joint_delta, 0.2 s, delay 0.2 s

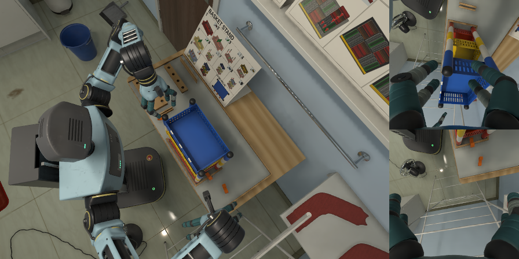R joints 142 51 -110 82 -60 116 -157, 437 -312 337, 0 1 -100, 98 17 0, 112, tips 19 -86 119, 19 86 119, -19 87 118, -19 -86 119. L joints 125 41 -67 106 -55 104 112, 340 90 374, 18 -28 -94, 84 54 0, 52, tips 19 35 131, 19 -34 131, -19 -34 131, -19 34 131. Torso joints 640. Base. Camera 365 -226 1066, 10 29 -95, 98 -19 4

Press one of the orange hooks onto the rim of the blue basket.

R499501499502499499500500i500501499m500501500r500499500 L353709528671531456287501t500500500i500499500m500499500r500501500 T501 B500500500
